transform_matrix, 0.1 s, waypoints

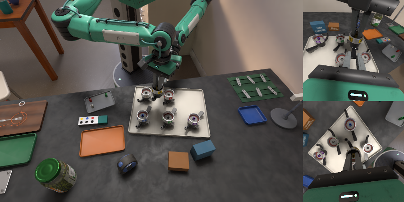R 607 -487 154, 1 -10 -99, -99 -12 0, 11. L 581 -420 117, 32 -81 -48, -93 -36 0, 17. Camera 902 -853 655, -41 46 -79, 74 67 0
right matrix: 0.120 -0.993 0.010 0.607 -0.987 -0.121 -0.101 -0.487 0.102 0.002 -0.995 0.154; gripper: 0.011
left matrix: 0.176 -0.931 0.319 0.581 -0.451 -0.364 -0.815 -0.420 0.875 -0.001 -0.484 0.117; gripper: 0.017

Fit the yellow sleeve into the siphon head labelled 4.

right matrix: 0.120 -0.993 0.016 0.607 -0.986 -0.121 -0.114 -0.486 0.115 -0.003 -0.993 0.152; gripper: 0.000
left matrix: 0.170 -0.934 0.315 0.581 -0.452 -0.358 -0.817 -0.419 0.876 -0.003 -0.483 0.118; gripper: 0.000
